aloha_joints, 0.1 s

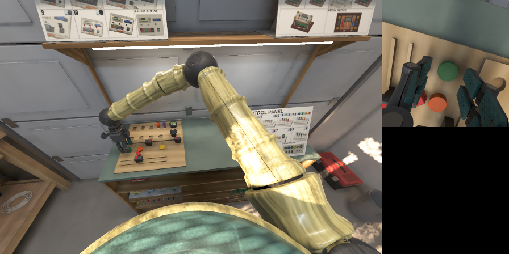R joints 108 -7 59 85 -66 -60 -5, 663 288 899, 0 0 -100, 100 -7 0, 51. Torso joints 666. Base. Head -10 44. Camera 131 -14 1519, 71 -12 -69, -17 -98 0
[1.893, -0.128, 1.022, 1.487, -1.145, -1.042, -0.091, 0.45, 0.666, 0.000, 0.000, 0.000, -0.174, 0.767]

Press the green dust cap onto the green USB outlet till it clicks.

[1.893, -0.126, 1.021, 1.489, -1.145, -1.041, -0.091, 0.45, 0.666, 0.000, 0.000, 0.000, -0.173, 0.767]
